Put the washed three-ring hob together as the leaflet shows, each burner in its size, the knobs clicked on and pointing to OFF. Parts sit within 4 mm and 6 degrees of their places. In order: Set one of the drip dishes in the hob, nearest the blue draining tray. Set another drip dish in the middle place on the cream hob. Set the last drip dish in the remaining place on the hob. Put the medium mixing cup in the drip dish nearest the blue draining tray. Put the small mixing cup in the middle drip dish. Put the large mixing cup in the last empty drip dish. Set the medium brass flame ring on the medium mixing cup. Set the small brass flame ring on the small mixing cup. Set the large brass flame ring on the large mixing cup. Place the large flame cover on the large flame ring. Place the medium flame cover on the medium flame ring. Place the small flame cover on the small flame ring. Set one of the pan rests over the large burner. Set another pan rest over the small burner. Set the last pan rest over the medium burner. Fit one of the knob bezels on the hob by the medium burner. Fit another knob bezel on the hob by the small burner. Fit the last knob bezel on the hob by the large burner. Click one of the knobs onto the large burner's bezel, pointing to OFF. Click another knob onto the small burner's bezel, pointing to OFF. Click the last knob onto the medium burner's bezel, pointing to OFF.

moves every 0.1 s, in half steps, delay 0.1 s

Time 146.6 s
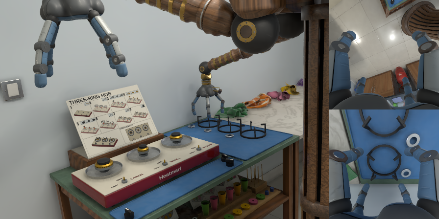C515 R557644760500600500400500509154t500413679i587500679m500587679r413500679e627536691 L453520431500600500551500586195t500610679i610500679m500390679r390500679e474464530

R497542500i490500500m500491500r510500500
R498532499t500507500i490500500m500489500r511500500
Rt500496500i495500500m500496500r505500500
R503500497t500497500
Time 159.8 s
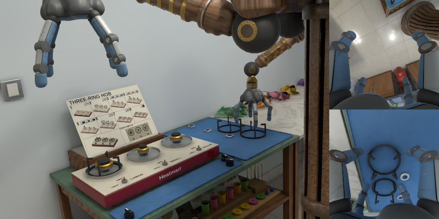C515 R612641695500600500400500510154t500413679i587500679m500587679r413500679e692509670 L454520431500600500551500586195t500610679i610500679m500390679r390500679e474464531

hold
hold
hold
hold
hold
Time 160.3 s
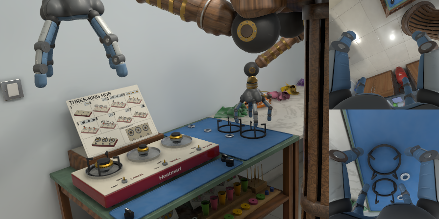C515 R612641695500600500401500510154t500413679i587500679m500587679r413500679e692509670 L453520431500600500551500586195t500610679i610500679m500390679r390500679e474464531

R498498496
R497498495
hold
hold
hold
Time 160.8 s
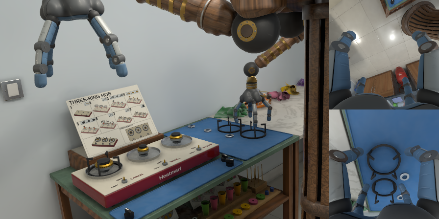C515 R611641694500600500401500510154t500413679i587500679m500587679r413500679e692509670 L453520431500600500551500586195t500610679i610500679m500390679r390500679e474464531

R501520498
R500540500500498500500t500503500i498500500m500498500r502500500
R499546502t500508500i492500500m500493500r508500500
R500540500i497500500m500497500r504500500e484530510
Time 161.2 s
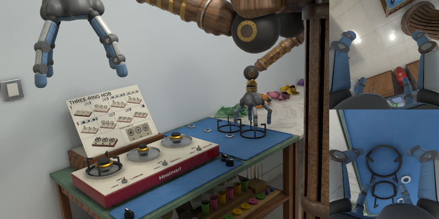C515 R611647695500600500400500509152t500414679i586500679m500586679r413500679e691513671 L453520431500600500551500586195t500610679i610500679m500390679r390500679e474464531

R501524498t500503500i495500500m500495500r505500500
Rt500506500i489500500m500489500r510500500
Rt500511500i482500500m500482500r518500500
Ri483500500m500483500
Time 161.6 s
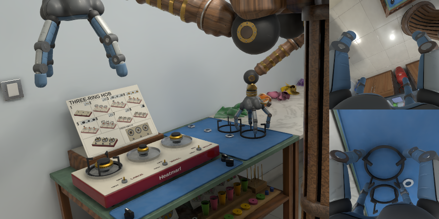C515 R611652695500600500400500509140t500420679i580500679m500580679r420500679e690516672 L453520431500600500551500586195t500610679i610500679m500390679r390500679e474465530

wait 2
Rm500485500
hold
R498494496
R489474491
R477454484
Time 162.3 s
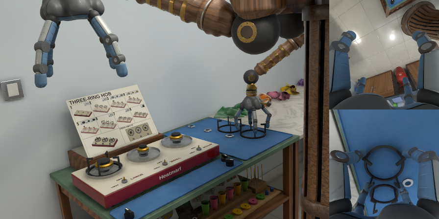C515 R611651695500600500400500509139t500420679i579500679m500579679r421500679e690516672 L453520431500600500551500586195t500610679i610500679m500390679r390500679e474465530

R450448469
R423450455
R408456448e440494539
R408462445
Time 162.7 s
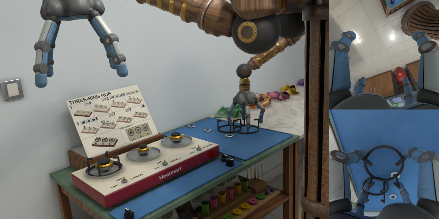C515 R598641688500600501400500509139t500420679i579500679m499579679r421500679e686513675 L453520431500600500551500586195t500610679i610500679m500390679r390500679e474465530

R408466445
R406466444
R408464445e418510537
R408462445e411504536
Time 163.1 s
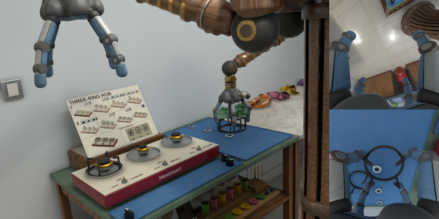C515 R577634676500600500400500509139t500420679i579500679m499579679r421500679e671514683 L453520431500600500551500586195t500610679i610500679m500390679r390500679e474464531

R405462445e408504533
R405464445e402510528
R408466445i484499500m501486500r515500500e403510524
R408466445e398506520
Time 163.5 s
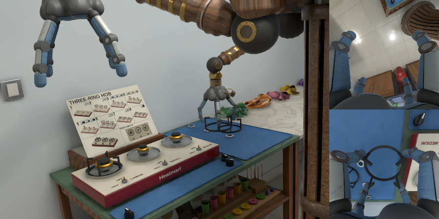C515 R556626665501600500400500509139t500420679i579500679m500579679r421500679e651515690 L453520431500600500551500586195t500610679i610500679m500390679r390500679e474464531

R407464447
R408464445
R408468445
R405472445e388504498
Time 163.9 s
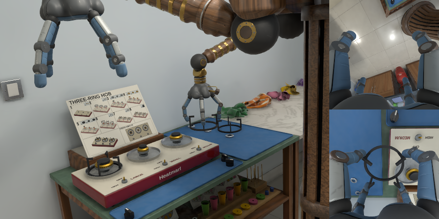C515 R536619653501600500400501509139t500420679i580499679m500579679r421500679e629516693 L453520431500600500551500586195t500610679i610500679m500390679r390500679e474465531

R403480444e381506491
R403488444e383510485
R403494444e388518478
R405496443e389518471
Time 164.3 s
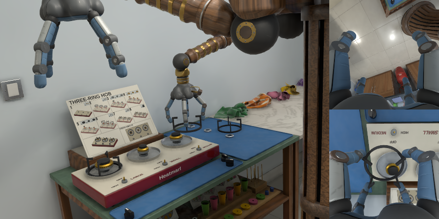C515 R514616641501600500400501509139t500420679i579499679m500579680r421500679e604517692 L453521431500600500551500586195t500610679i610500679m500390679r390500679e474465530

R405496445e391516465
R405498445e395514461
R403498444e399514456
R403498444e401514450
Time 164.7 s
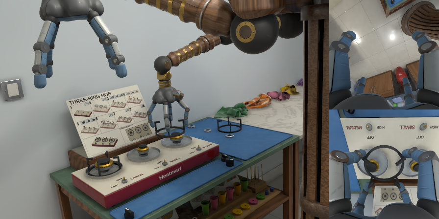C515 R492616629501600500400501509139t500420679i580499679m500579680r421500679e580520685 L453521431500600500551500586195t500610679i610500679m500390679r390500679e474464530

R405500445e405512445
R407506447e407514440
R416526452e419526438
R429546460e436540442
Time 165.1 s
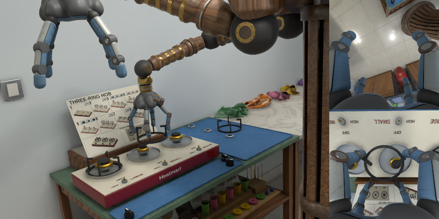C515 R471618617501600500400501509139t500420679i580499679m500579680r421500679e559523673 L453521430500600500551500586195t500610679i610500679m500390679r390500679e474464530

R455552473r515499499e454536455
R477546487
R494526498
hold
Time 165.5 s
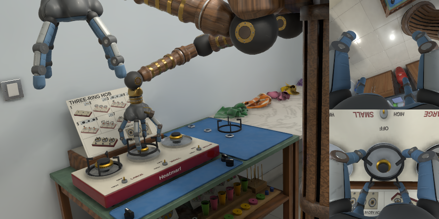C515 R461629612501600500400501509139t500420679i580499679m500579680r421500679e548530663 L453521430500600500551500586195t500610679i610500679m500390679r390500679e474464530

hold
hold
hold
hold
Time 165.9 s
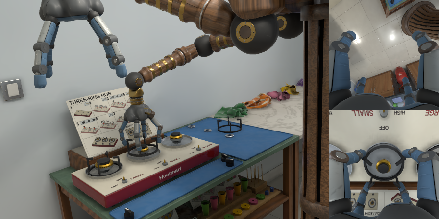C515 R462629612500600500400500509139t500420679i580499679m500579680r421500679e549531663 L453521430500600500551500586195t500610679i610500679m500390679r390500679e474464530

hold
R503496503
R505496504
hold
hold
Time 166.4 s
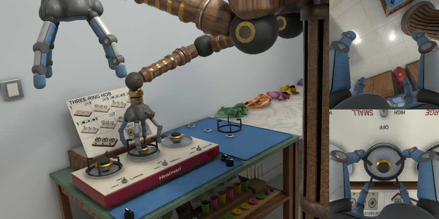C515 R462629612500600500400500509139t500420679i580499679m500579680r421500679e549531663 L453521430500600500551500586195t500610679i610500679m500390679r390500679e474464530

R503498500
hold
R503498500
R503502500
R503508500
R503516500
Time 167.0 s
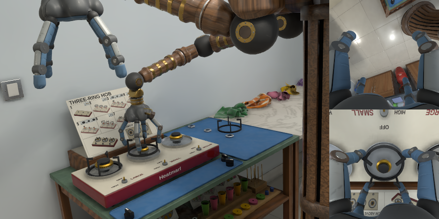C515 R462630612500600500400500509139t500420679i580499679m500579680r421500679e549531663 L453521430500600500551500586195t500610679i610500679m500390679r390500679e474464530

R503518500
R504516501
R504510501
Rm500486499r515498499
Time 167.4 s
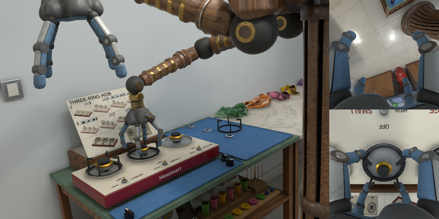C515 R462634612500600500400500509139t500420679i580499679m500579680r421500679e549534662 L453521430500600500551500586195t500610679i610500679m500390679r390500679e474464530

R503498500
R503498500
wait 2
Rt500505500i492500500m500493500r507499500
R503494500t500501500i500500501m500500501r501500500
Rt500499500i501500500m500501500r499500500
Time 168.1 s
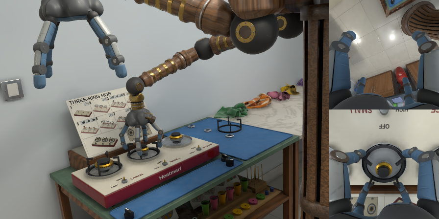C515 R462634612500600500400500509139t500420679i580499679m500579679r421499679e549534662 L453521430500600500551500586195t500610679i610500679m500390679r390500679e474464530

Rt500498500i502500500m500501500r499500500
Rt500498500i502500500m500502500r498500500
Rt500497500i502500500m500502500r497500500
Rt500495500i506500500m500507500r494500500
Ri504500500
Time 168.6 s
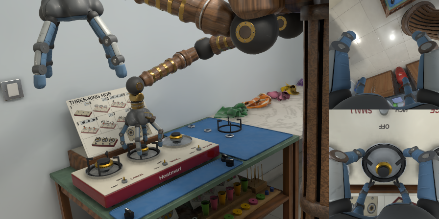C515 R462634612500600500400500509146t500416679i583499680m500582680r418499679e549534662 L453521430500600500551500586195t500610679i610500679m500390679r390500679e474464530

Ri503500499
R504494501m500502499r498501499
R507474504e499482504
R512452510r499501500
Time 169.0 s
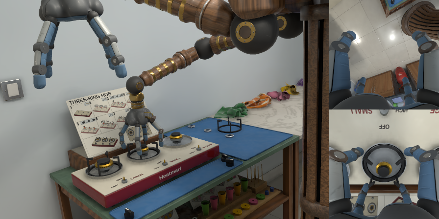C515 R462633612500600500400500509155t500413679i586499679m500587679r413500679e549534662 L453521430500600500551500586195t500610679i610500679m500390679r390500679e474464530

R528444526
R548450542
R563468559e562480551
R575486569e569484551
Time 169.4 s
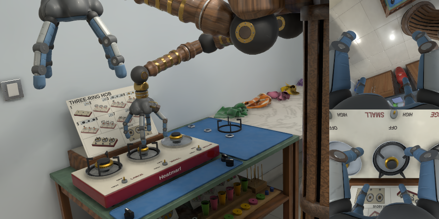C515 R469622619499600501400499509155t500413679i587499679m500588679r412500679e555527669 L453521430500600500551500586195t500610679i610500679m500390679r390500679e474464530

R581498574e578492551
R583502576e583498547
R581506574e587502543
R580508573e582496536
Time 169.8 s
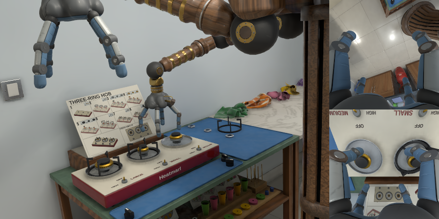C515 R486622635499600500400499509155t500413679i587499679m500588679r412500679e574524681 L453521431500600500551500586195t500610679i610500679m500390679r390500679e474464530

R580512573e583496532
R581512574e584500527
R581512574e585500523
R580514573e583496519
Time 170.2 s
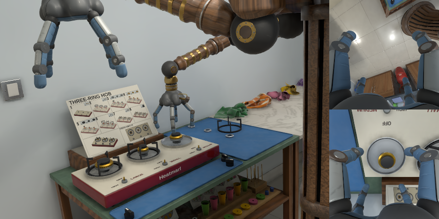C515 R504625652499600500400499509155t500413679i587499679m500588679r412500679e594523689 L453521431500600500551500586195t500610679i610500679m500390679r390500679e474464530

R580514573e581494515
R581512572e582498510
R581512572e582494507
R580512573
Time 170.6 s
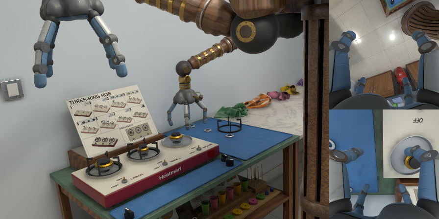C515 R521628668500600500400500509155t500413679i587499679m500588679r412500679e614522693 L453520431500600500551500586195t500610679i610500679m500390679r390500679e474464530

R580512573
R579512570e572494497
R579512570e566492495
R578512572e566496492
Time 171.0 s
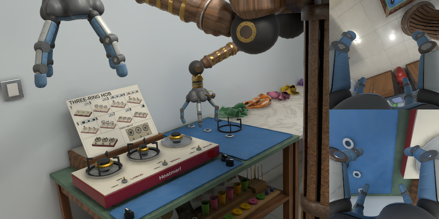C515 R539631684500600500400500509155t500413679i587499679m500588679r412500679e633521693 L453520431500600500551500586195t500610679i610500679m500390679r390500679e474464530

R580512573500502500500e563500489
R581512572e559496488
R579512570
R579512570
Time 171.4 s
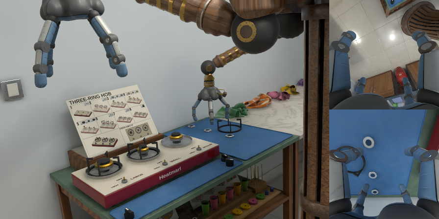C515 R556635701500600499400500510155t500413679i587499679m500588679r412500679e649519690 L453520431500600500551500586195t500610679i610500679m500390679r390500679e474464530

R578512572
R578512572e539500488
R578512569e533500488
R573512565501500498500e527508489
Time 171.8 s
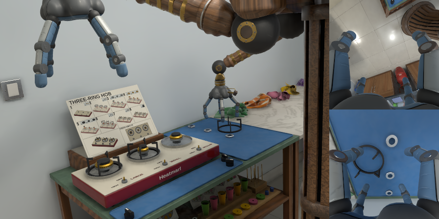C515 R573638717500600499400500510155t500413679i587499679m500588679r412500679e661520687 L453520431500600500551500586195t500610679i610500679m500390679r390500679e474465530

R558518550e516510493
R539520532
R520512514
hold
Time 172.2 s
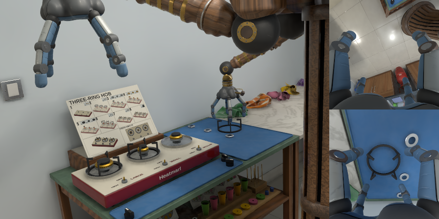C515 R585642728500600499400500510155t500413679i587499679m500588679r412500679e666522685 L453520431500600500551500586195t500610679i610500679m500390679r390500679e474465530

hold
hold
hold
hold
hold
